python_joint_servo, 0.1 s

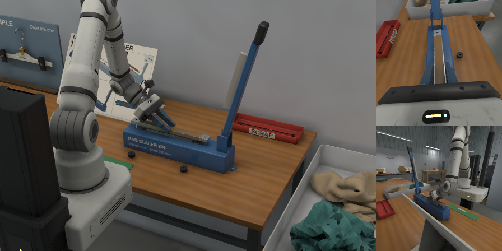R joints -14 39 124 -64 61 -19, 468 -76 905, -3 -82 -57, -100 3 1, 26. Torso joints 521. Base. Camera -928 -828 1803, 78 38 -49, 43 -90 -1
arm.servo_j([-0.251, 0.687, 2.159, -1.113, 1.066, -0.338])
arm.gripper.move(0.026)
torso.move(0.521)
base.move(0.000, 0.000, 0.000)

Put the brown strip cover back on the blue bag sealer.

arm.servo_j([-0.253, 0.700, 2.155, -1.116, 1.067, -0.329])
arm.gripper.move(0.017)
